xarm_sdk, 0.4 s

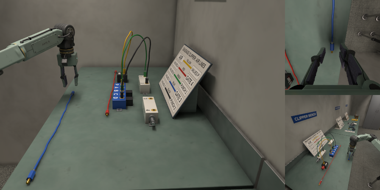R 673 28 72, 0 8 -100, -100 -3 0, 40. Base. Camera 934 -1074 452, 8 92 -38, 100 -8 2
arm.set_servo_cartesian([672.8, 28.0, 72.2, -179.8, 4.7, -88.2])
arm.set_gripper_position(285)
base.move(0.0, 0.0, 0.0)

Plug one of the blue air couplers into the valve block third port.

arm.set_servo_cartesian([673.1, 28.4, 55.3, -180.1, 4.9, -88.7])
arm.set_gripper_position(215)
base.move(0.1, 0.0, 0.0)
